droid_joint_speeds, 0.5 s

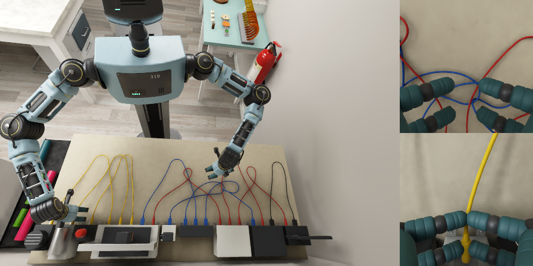R joints 51 56 -68 76 71 -73 -59, 504 -389 25, 2 -1 -100, 22 98 0, 0, tips 19 -6 108, 19 7 108, -19 9 108, -19 -10 108. L joints 65 62 -81 105 75 -81 -39, 451 277 101, 0 0 -100, -13 99 0, 22, tips 19 19 109, 19 -19 109, -19 -19 109, -19 19 109. Torso joints 797. Base. Camera 643 25 984, -42 21 -88, 22 97 13

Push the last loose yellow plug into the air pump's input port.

[0.00, 0.01, 0.00, 0.02, 0.00, -0.01, 0.01, 0.89, 0.000, -0.030, 0.011, 0.000, 0.034, 0.016, 0.000, 0.028, 0.014, 0.000, -0.028, 0.015, 0.00, 0.00, 0.00, 0.01, 0.00, 0.00, 0.00, 0.80, 0.000, 0.000, 0.000, 0.000, 0.000, 0.000, 0.000, 0.000, 0.000, 0.000, 0.000, 0.000, 0.000, 0.000, 0.000, 0.000]
